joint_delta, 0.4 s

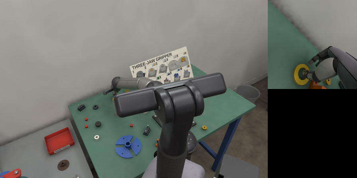R joints 103 51 43 51 -88 -38 48, 612 -489 874, 0 0 -100, 77 -64 0, 11, tips 12 22 104, 13 56 106, 5 37 62, -9 34 55. Torso joints 753. Base. Camera -16 245 1721, 42 -65 -64, -86 -50 -5

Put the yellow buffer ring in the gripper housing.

R481493497490504515505499t500500501i500500500m500500500r500500500 B500500500
